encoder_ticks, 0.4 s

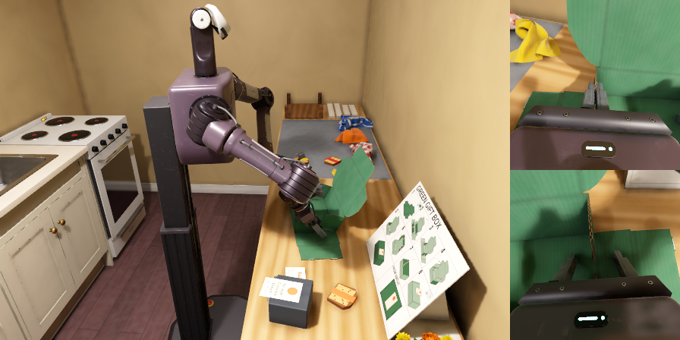R joints 62 24 -112 98 -36 -61 144, 440 -37 21, 57 1 -82, 0 -100 -1, 70. L joints 57 50 -130 107 55 -52 70, 471 204 71, 85 0 -52, 1 -100 0, 2. Torso joints 877. Base. Camera 215 -1198 870, -1 89 -45, 100 -1 -4
2751,2318,776,3167,1636,1348,3682,70,2697,2616,570,3266,2678,1461,2850,2,877,0,0,2048

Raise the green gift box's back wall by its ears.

2755,2311,752,3162,1665,1339,3678,70,2620,2645,654,3271,2594,1470,2861,0,875,0,0,2048
